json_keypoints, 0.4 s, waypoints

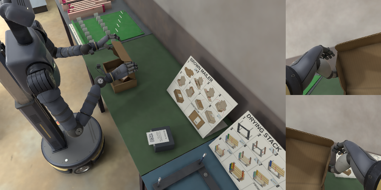R 563 -109 999, 83 28 -49, 55 -23 80, 56, tips 12 12 124, 21 82 125, 4 83 125, -12 83 122, -27 86 109. L 553 150 999, 84 -23 -48, -53 -28 -80, 57, tips 13 -11 125, 21 -82 125, 4 -82 125, -12 -83 122, -27 -85 109. Base. Camera 261 -1010 1933, 24 57 -79, 92 -39 0
{"right": {"points": [463.8, -142.4, 1057.7, 542.2, -99.7, 969.0, 583.9, -117.3, 1029.7], "thumb": [12.5, 11.8, 124.3], "index": [20.9, 82.5, 125.4], "middle": [4.1, 82.5, 125.1], "ring": [-12.2, 83.3, 121.8], "little": [-27.4, 85.6, 108.7]}, "left": {"points": [452.1, 177.6, 1057.4, 533.0, 139.8, 968.6, 573.9, 161.0, 1030.0], "thumb": [13.5, -10.7, 124.5], "index": [20.8, -82.5, 125.3], "middle": [3.8, -82.4, 125.0], "ring": [-12.3, -83.3, 121.8], "little": [-27.4, -85.4, 108.9]}, "base": [0.0, 0.0, 0.000]}

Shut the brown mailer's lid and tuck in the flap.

{"right": {"points": [472.9, -163.5, 1055.7, 540.0, -99.4, 970.3, 587.2, -116.9, 1029.7], "thumb": [19.0, 9.8, 124.3], "index": [20.8, 82.6, 125.4], "middle": [4.4, 82.7, 125.1], "ring": [-12.2, 83.1, 121.8], "little": [-27.6, 85.6, 108.7]}, "left": {"points": [462.1, 198.7, 1054.9, 533.6, 138.2, 970.7, 578.8, 159.4, 1028.4], "thumb": [18.2, -10.9, 124.7], "index": [20.7, -82.7, 125.3], "middle": [3.8, -82.5, 125.0], "ring": [-12.3, -82.7, 121.8], "little": [-27.5, -86.2, 109.0]}}
